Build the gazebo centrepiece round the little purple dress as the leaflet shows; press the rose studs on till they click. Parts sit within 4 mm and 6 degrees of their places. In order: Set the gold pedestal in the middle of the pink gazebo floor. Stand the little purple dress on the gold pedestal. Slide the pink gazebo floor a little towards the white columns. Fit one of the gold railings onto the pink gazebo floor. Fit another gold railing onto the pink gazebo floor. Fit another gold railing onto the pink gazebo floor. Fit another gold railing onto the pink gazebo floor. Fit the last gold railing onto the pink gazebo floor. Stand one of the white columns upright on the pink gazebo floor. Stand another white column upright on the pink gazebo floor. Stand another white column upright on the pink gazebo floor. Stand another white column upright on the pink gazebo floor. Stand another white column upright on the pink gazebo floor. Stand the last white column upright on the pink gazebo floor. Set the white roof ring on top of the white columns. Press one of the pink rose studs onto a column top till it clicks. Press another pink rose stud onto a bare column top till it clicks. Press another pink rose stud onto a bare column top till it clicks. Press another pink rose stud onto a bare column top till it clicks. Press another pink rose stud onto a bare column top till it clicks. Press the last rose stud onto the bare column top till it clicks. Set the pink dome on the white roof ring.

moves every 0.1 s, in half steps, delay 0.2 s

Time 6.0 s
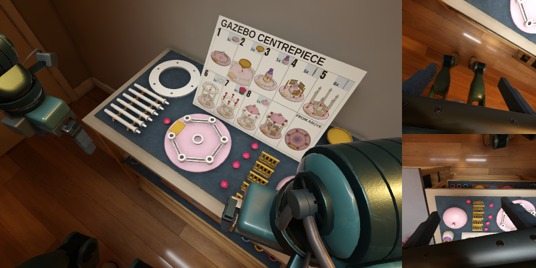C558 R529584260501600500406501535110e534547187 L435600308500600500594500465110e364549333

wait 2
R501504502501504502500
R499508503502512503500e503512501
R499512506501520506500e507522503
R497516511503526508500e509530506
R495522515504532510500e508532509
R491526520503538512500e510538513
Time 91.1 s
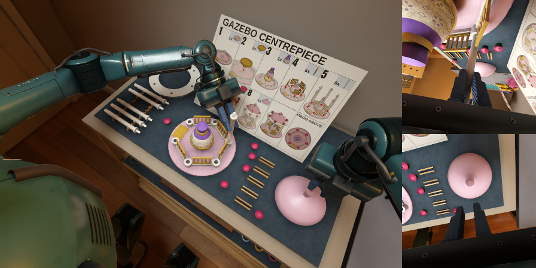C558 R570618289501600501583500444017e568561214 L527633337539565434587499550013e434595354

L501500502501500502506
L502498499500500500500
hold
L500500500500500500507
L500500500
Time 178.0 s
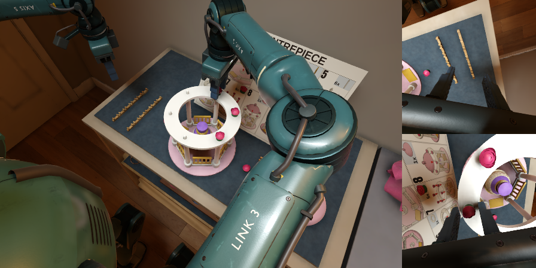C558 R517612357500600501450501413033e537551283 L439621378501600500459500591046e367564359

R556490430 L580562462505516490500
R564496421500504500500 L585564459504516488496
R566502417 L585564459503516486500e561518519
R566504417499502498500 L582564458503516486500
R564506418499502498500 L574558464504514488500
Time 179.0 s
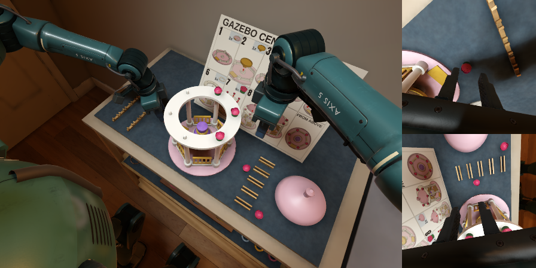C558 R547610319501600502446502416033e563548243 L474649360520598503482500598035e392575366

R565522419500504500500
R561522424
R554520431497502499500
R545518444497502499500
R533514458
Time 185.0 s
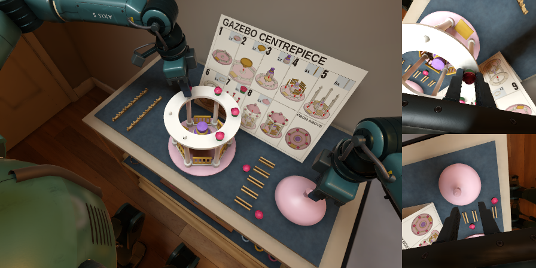C558 R569618290502600501444502417033e567558214 L496615357521598500500500600022e410560364

hold
L500502500500500500490
L500508500
L500512500
L498516501
L498522501
L498526501
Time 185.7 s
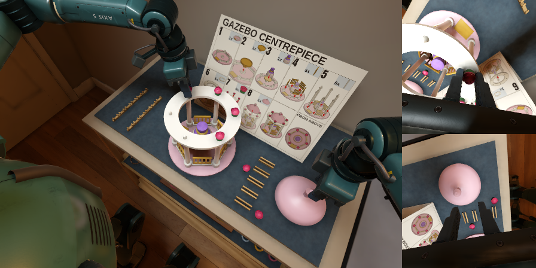C558 R569618289502600501444502417033e567558214 L496616357521598500500500600022e410560364

L498526501
hold
L497528499
hold
hold
L498520501
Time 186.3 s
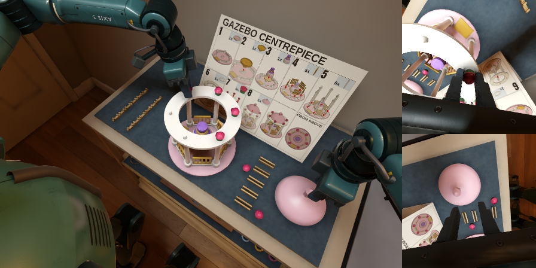C558 R569618289502600502444502417033e567558214 L496616357522597500500500600022e410560364

L497514502
L498508501
L497502499499500503512
L500500500
L500500500
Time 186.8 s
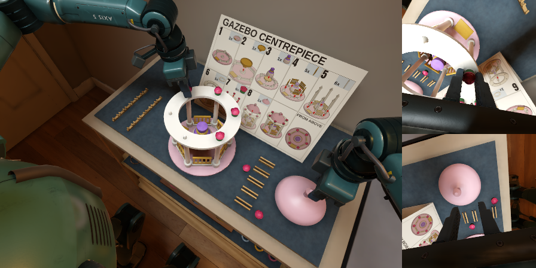C558 R569618289502600501444502417033e567558214 L496616357521598500500500600023e410560364

hold
hold
hold
R485518495500496500500 L497480499
R469538491500492500500 L488462503500498500500
R454558486500486500500e501510494 L459466514499492503500e465480501
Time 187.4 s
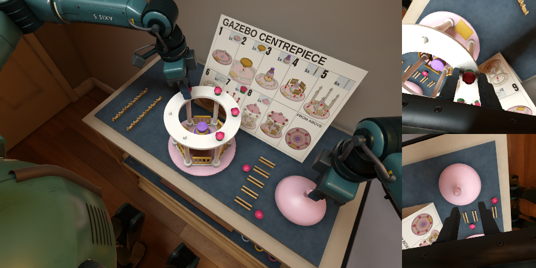C558 R569618290502600501444502417033e567558214 L496616357520598500500500600034e410560364

R444570485500482500500 L429488525500486507500e440484502
R436580483500480500500 L403506537499480510500
R433582483500480500500 L395516539497476511500
R438576484501480502500 L390520540497476511500
R447566486501484502503 L390520540497476511500
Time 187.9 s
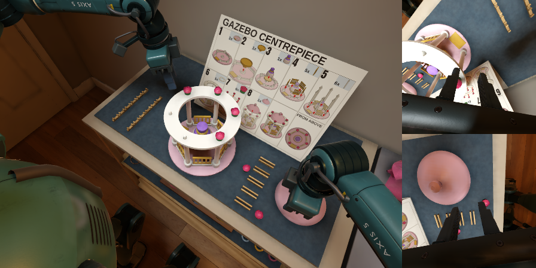C558 R555635286502600501456502410033e568563214 L480611363516599502489500599034e394557365

R466552491500490500500 L389520541497476511500
R481538495500494500500 L392520541497476511500
R492520498 L398518537496478512500e431508479
L410516533495480510500
L427512526498484508500
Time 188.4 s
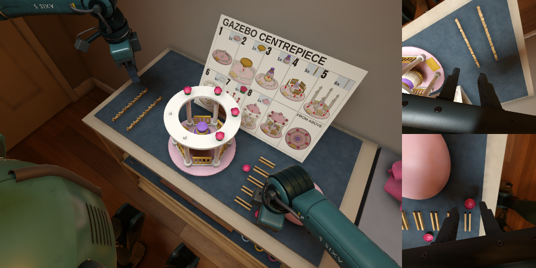C558 R545650284501600502466502406036e569567218 L451617374506600502467500595034e372561361

R500500500 L446510519499488506500
L471506511
L490502504
hold
hold
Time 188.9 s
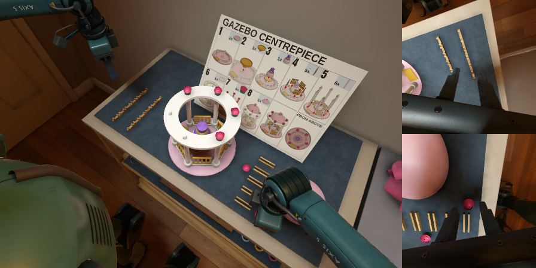C558 R545650284501600502466502406036e569567218 L437619379501600500457501590034e364563358

R500516500
R501532502e503518505
R501536502500498500500e504526502
R500530500e503520501
R500518500e502510499
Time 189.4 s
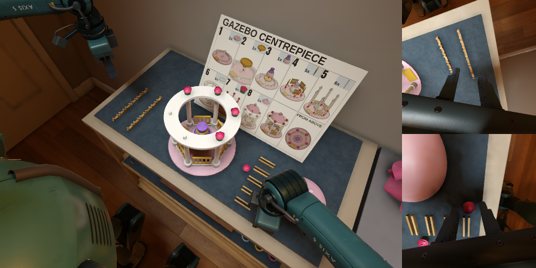C558 R545655284501600502467502406036e569570219 L437619379501600500457500590034e364563358

R500506500
hold
R500500500500500500481
R500500500
hold
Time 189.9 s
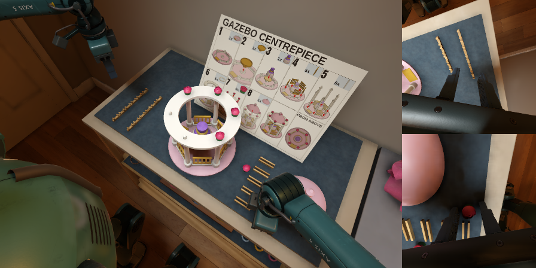C558 R545657284501600502467502406036e569571219 L437619379501600500457500590034e364563358

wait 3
R500500500500500500494
hold
hold
R496482500
R489460502500496500500
R475438506500490500500
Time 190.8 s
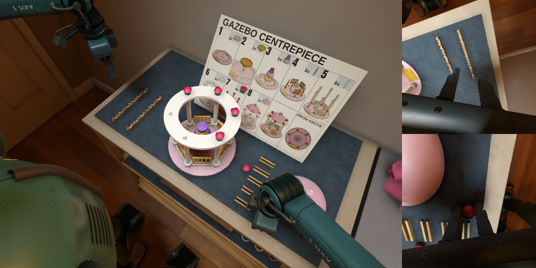C558 R545657284501600502467502406022e569571219 L437619379501600500457500590034e364563358

R460428511500486500500
R445422522500484500500
R437420532498484501500e494458555
R433420539497484502500
R431426545498486501500
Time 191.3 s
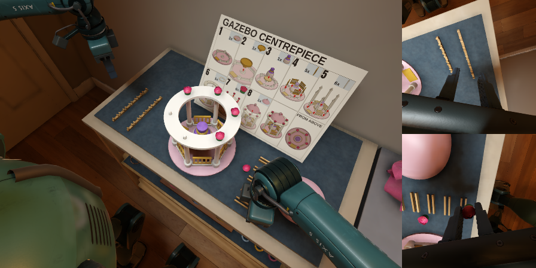C558 R536639287501600502477503403022e569564224 L437619379501600500457500590034e364563358

R429430549498488501500
R428434551498490501500
R429436556500490500500
R428440559500490500500e461454581
R429446563501488502500
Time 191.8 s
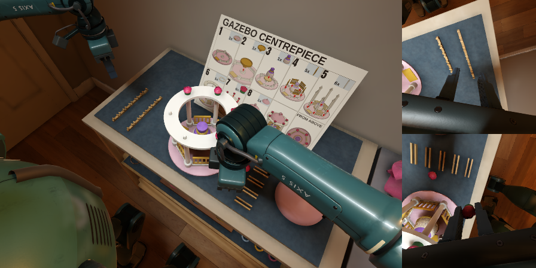C558 R517620300501600500489501401022e564553245 L437619379501600500457500590034e364563358

R430454565501488502500
R437466562500490500500
R448478556500492500500
R463498539
R479514523
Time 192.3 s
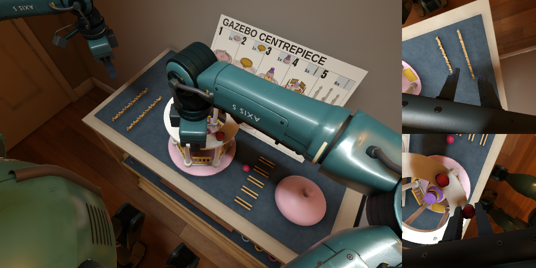C558 R500608316501600500498500400022e551545265 L437619379501600500457500590034e364563358

R494514509503498501500 L500500500
hold
R500500500500500500500
hold
hold
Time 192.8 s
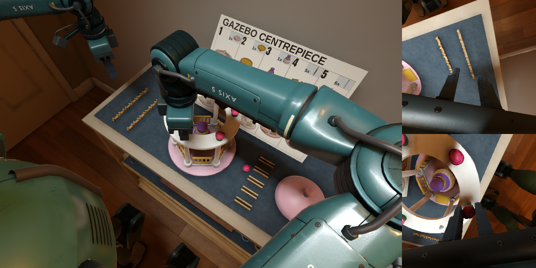C558 R496609320500600501500501400022e549546268 L437619379501600500457500591034e364563358

hold
R500504500
R500508500
R500512500
R500512500
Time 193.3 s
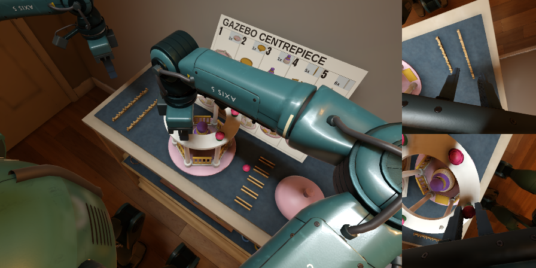C558 R496610320500600501500501400022e549547269 L437619379501600500457500590034e364563358

R500510500
R500510500
R500510500
R502510499
R502506499
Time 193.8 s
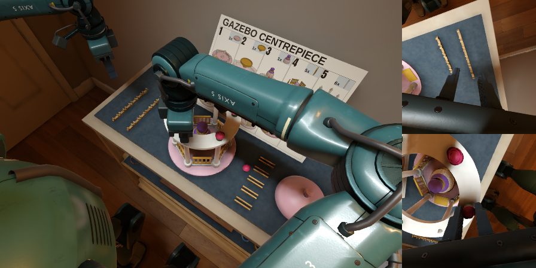C558 R496613321500600501500501400022e550548269 L437619379501600500457500590034e364563358

hold
hold
R500506500500500500490
R500512500
R499514498
R499516498
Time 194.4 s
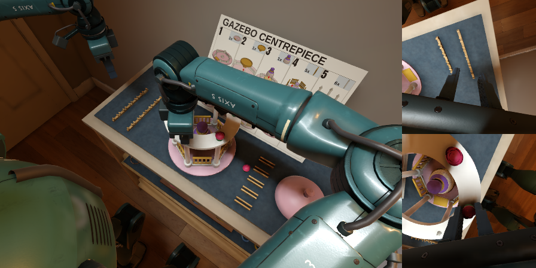C558 R496615320500600501500501400022e550549269 L437619379501600500457500590034e364563358

R500520500
R500524500
R501524497
hold
hold
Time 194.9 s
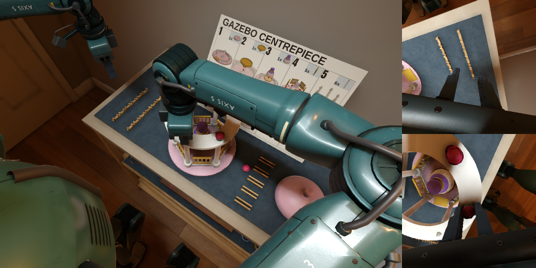C558 R496615321500600502500502400022e550549270 L436619379501600500457500590034e364563358

R501518497
R501512497
R502506499
R502502499498500501512
R502500499
hold
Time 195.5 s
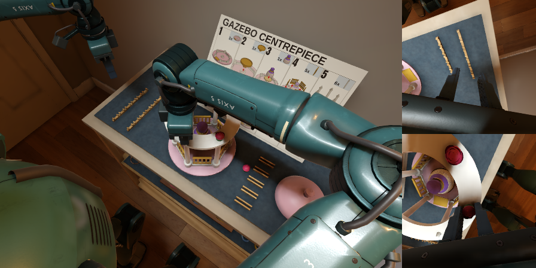C558 R496615320500600501500501400025e550549269 L437619379501600500457500590034e364563358

hold
hold
hold
R500480500
R503460498500502500500
R524444492500508500500
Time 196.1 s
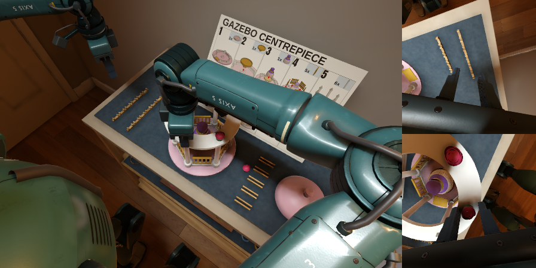C558 R496614320500600501500501400034e550548269 L437619379501600500457500590034e364563358

R550444486500516500500
R578468482500526500500
R598498484500532500500
R603526488500532500500
R601544492500530500503e532524449
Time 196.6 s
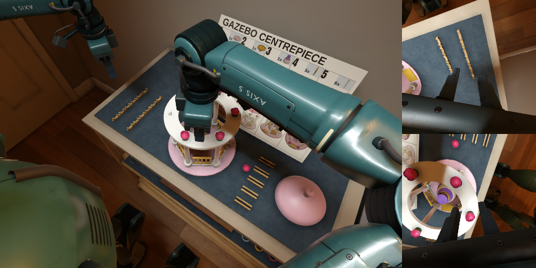C558 R511604317500600501483501402034e556546257 L437619379501600500457500590034e364563358

R596558495499530498500
R592564497501530497500
R578576501502528499500
R562588501500524500500
R541600505500520500500
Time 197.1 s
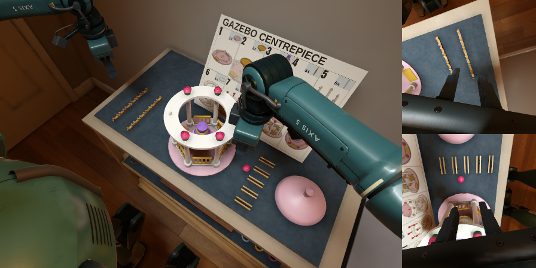C558 R535619315500600501457501410037e564554246 L437619379501600500457500590034e364563358

R521604508502518499500
R504596510502514499500
R496578509500508500500
R494558506500504500500e495520519
R497540502
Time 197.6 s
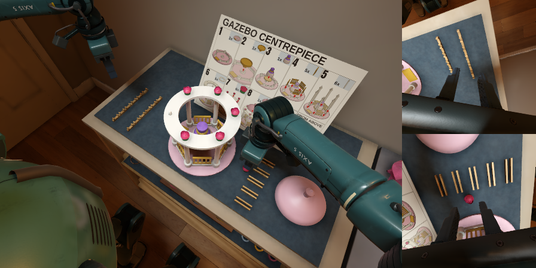C558 R541644317500600501444501417037e565566250 L437619379501600500457500590034e364563358

R498520501
R498508501
hold
hold
R499514498
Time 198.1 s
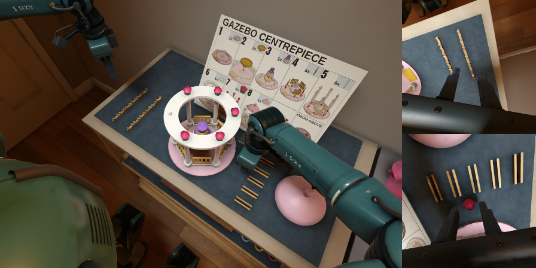C558 R540650318500600501444501417037e564568252 L437619379501600500457500590034e364563358

R501528497
R502534499
R500528500
R500518500
hold
hold
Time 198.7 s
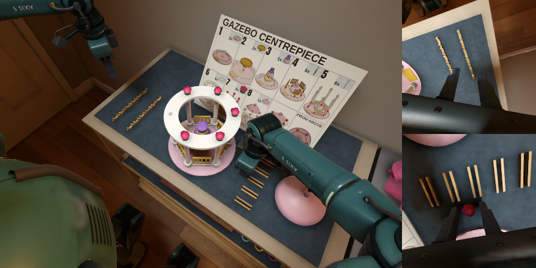C558 R540656317500600501444501417037e564571253 L437619379501600500457500590034e364563358

R500500500500500500481
hold
hold
hold
hold
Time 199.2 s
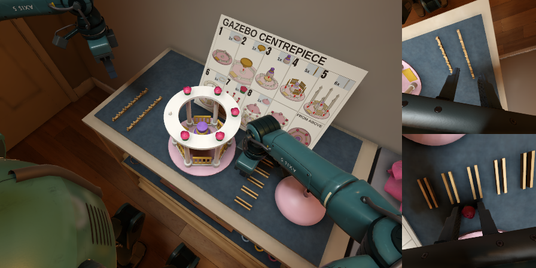C558 R540656317500600501444501417023e564571253 L437619379501600500457500590034e364563358

hold
R500500500500500500494
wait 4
R502478499
R503456498500498500500
R507430496500494500500
R511414491500492500500
R514400489498490501500
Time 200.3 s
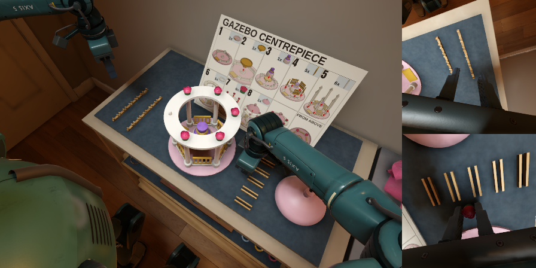C558 R541650317500600501445501417022e565568250 L437619379501600500457500590034e364563358

R513392487498488501500e501450471
R504388491497484499500
R491390496499480498500
R468398508500476500500
R445408518498472501500
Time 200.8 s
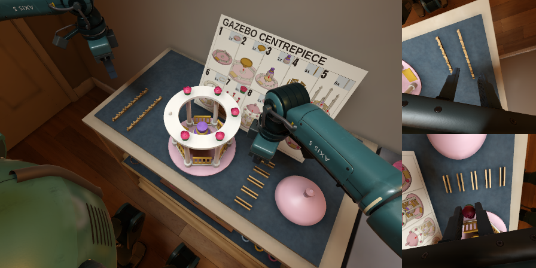C558 R543623314500600501455501411022e565555243 L437619379501600500457500590034e364563358

R425424528498468501500
R412440533500466500500
R403456537500466500500e460468565
R399470542500466500500e453472572
R396486545500466500500
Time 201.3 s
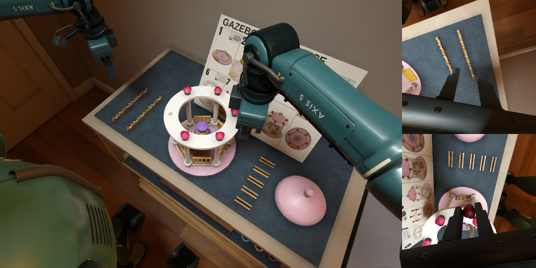C558 R525602321500600501481501402022e557546255 L437619379501600500457500590034e364563358

R396500545500466500500
R398514544501468502500
R403526544501470502500
R415532538501474502500
R431532533500478500500
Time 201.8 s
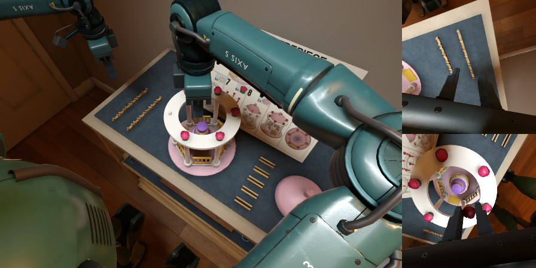C558 R499601332500600500511500401022e543545275 L437619379501600500457500590034e364563358

R455532523500486500500
R475530513503492501500
R490518504
R497506499500500500500
hold
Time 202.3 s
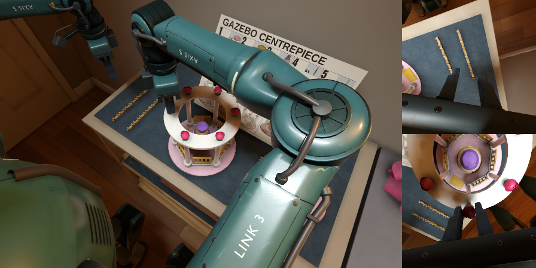C558 R485609339500600501526501403022e535549283 L437619379501600500457500591034e364563358

hold
hold
R500504500
R500508500
R500512500
R500512500
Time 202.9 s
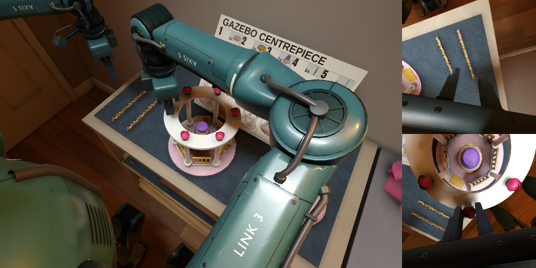C558 R485610339500600500525500403022e535549284 L437619379501600500457500590034e364563358

R500512500
R500510500
R500510500
R500510500
hold
